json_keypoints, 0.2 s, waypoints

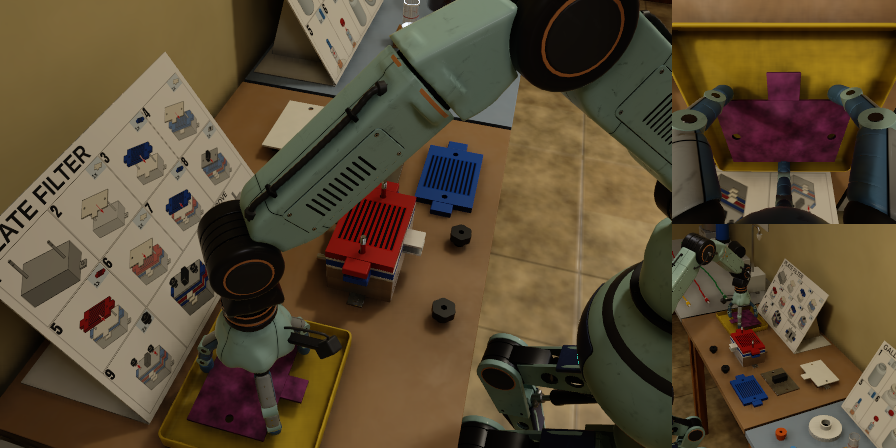R 418 341 28, 0 0 -100, 36 93 0, 124, tips 0 -70 148, 57 29 148, -66 38 146. Camera 176 647 707, 29 -63 -72, -91 -42 0
{"arm": {"points": [417.5, 341.2, 148.4, 391.8, 273.8, 28.6, 443.7, 407.9, 28.3], "thumb": [0.0, -69.8, 147.9], "index": [57.0, 28.6, 147.7], "middle": [-66.0, 38.1, 146.1]}}

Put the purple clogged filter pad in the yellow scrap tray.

{"arm": {"points": [417.6, 341.2, 138.1, 395.4, 280.3, 18.1, 441.0, 401.6, 18.2], "thumb": [0.0, -64.4, 148.8], "index": [47.0, 28.5, 148.7], "middle": [-51.0, 29.3, 149.3]}}
